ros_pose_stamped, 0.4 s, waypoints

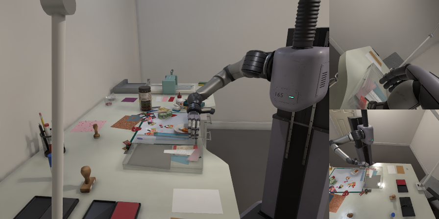R 327 -246 50, 36 33 -87, 63 60 49, 37, tips 13 16 104, 18 65 105, 3 65 105, -10 66 102. Camera 950 381 487, -56 -76 -34, -79 61 -4
pose: {position: {x: 0.3274, y: -0.2456, z: 0.0497}, orientation: {x: 0.383, y: 0.889, z: 0.231, w: 0.101}}
gripper: {position: 0.0370}
thumb: {thumb_x: 0.0129, thumb_y: 0.0155, thumb_z: 0.1042}
index: {index_x: 0.0176, index_y: 0.0650, index_z: 0.1053}
middle: {middle_x: 0.0029, middle_y: 0.0652, middle_z: 0.1054}
ring: {ring_x: -0.0101, ring_y: 0.0659, ring_z: 0.1019}

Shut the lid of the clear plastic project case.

pose: {position: {x: 0.3198, y: -0.2530, z: 0.0508}, orientation: {x: 0.383, y: 0.889, z: 0.231, w: 0.100}}
gripper: {position: 0.0400}
thumb: {thumb_x: 0.0130, thumb_y: 0.0126, thumb_z: 0.1044}
index: {index_x: 0.0176, index_y: 0.0648, index_z: 0.1053}
middle: {middle_x: 0.0030, middle_y: 0.0653, middle_z: 0.1055}
